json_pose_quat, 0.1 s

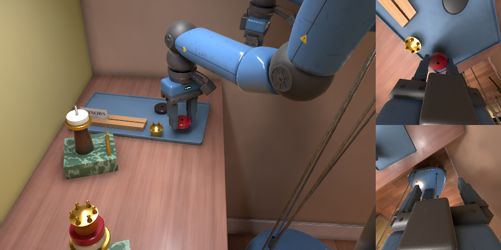R 324 -225 146, 8 0 -100, 0 -100 0, 94. L 441 -3 45, 0 0 -100, -57 -82 0, 44. Camera 152 677 561, 30 -75 -58, -93 -38 1
{"right": {"position": [0.324, -0.225, 0.146], "rotation": [0.002, -0.999, 0.000, -0.042], "gripper": 0.094}, "left": {"position": [0.441, -0.003, 0.045], "rotation": [0.001, -0.954, 0.299, -0.001], "gripper": 0.044}}

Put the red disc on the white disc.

{"right": {"position": [0.324, -0.225, 0.147]}, "left": {"position": [0.462, 0.019, 0.077], "rotation": [0.001, -0.954, 0.299, 0.000], "gripper": 0.032}}
